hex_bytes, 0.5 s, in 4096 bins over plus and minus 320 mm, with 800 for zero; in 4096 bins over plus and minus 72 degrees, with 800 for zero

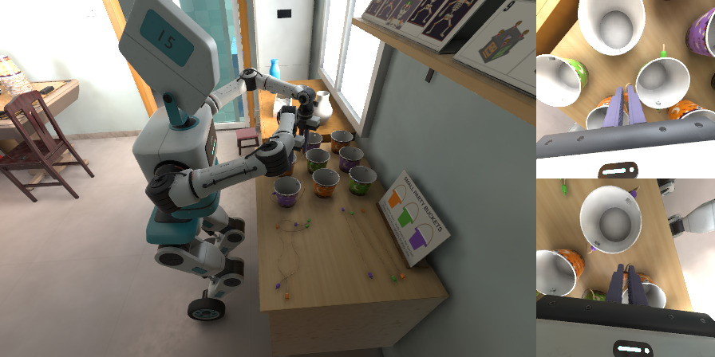R 62 681 834, 0 100 0, -87 0 49, 10. L 149 682 992, 0 100 0, 87 0 -49, 10. Base. Camera 799, -2 67 75, 100 4 0

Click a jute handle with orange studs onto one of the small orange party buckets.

7F28B68547FF7FF7F3FFF7D974B850800800800FFF800800800
